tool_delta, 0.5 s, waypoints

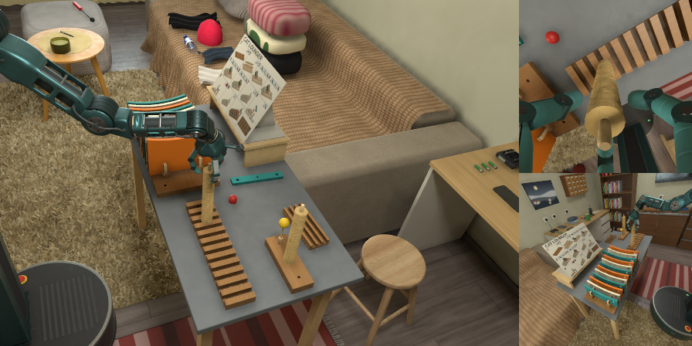R -50 993 1105, 0 100 0, -60 0 -80, 56, tips 0 -36 152, 31 18 152, -32 18 152. Base. Camera 2014, 8 66 75, 99 -11 0

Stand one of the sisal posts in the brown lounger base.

R500500535500500500500t500500500i500500500m500500501 B500500500
